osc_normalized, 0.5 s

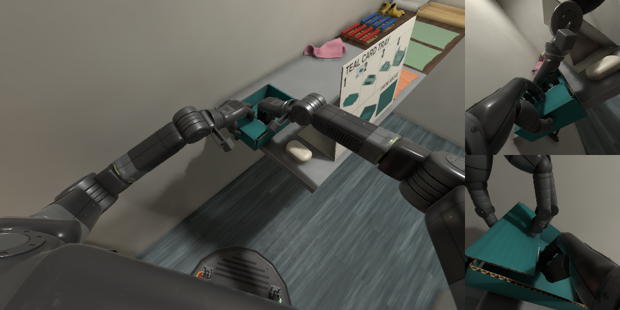R 609 42 816, 17 19 -97, 62 74 25, 0, tips 10 44 119, 21 48 125, 3 52 125, -13 51 122, -27 53 109. L 530 94 868, 39 -24 -89, -76 47 -46, 49, tips 15 -14 124, 21 -77 125, 4 -79 125, -13 -78 121, -27 -80 109. Base. Head 14 52. Camera 97 19 1336, 54 15 -83, 24 -97 -2

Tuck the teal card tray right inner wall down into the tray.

[0.000, 0.000, 0.000, 0.000, 0.000, 0.000, 1.00, 0.000, 0.000, 0.000, 0.000, 0.000, 0.000, 0.000, 0.000, 0.000, 0.000, 0.000, 0.000, 0.000, 0.000, 0.000, 0.019, -0.011, -0.075, 0.173, 0.284, 0.002, 0.53, 0.006, -0.109, -0.017, 0.000, 0.049, -0.006, 0.000, 0.024, -0.005, 0.000, 0.029, 0.000, 0.000, 0.028, 0.000, 0.000, 0.000, 0.000, 0.000, 0.000]
